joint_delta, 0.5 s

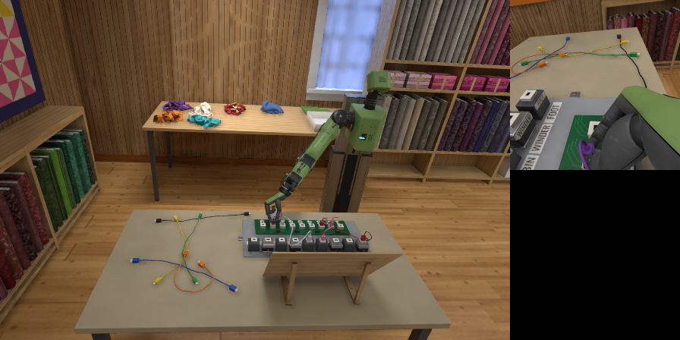R joints 37 31 64 -65 94, 668 -511 895, 62 10 -78, 0 -99 -12, 3, tips 13 32 125, 16 55 126, 7 45 63, -10 44 55. Torso joints 682. Base. Camera 1865 -544 1801, -88 -5 -47, -9 99 6

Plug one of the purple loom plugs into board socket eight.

R491497485532487497t506536484i507466481r500499501 B500500500
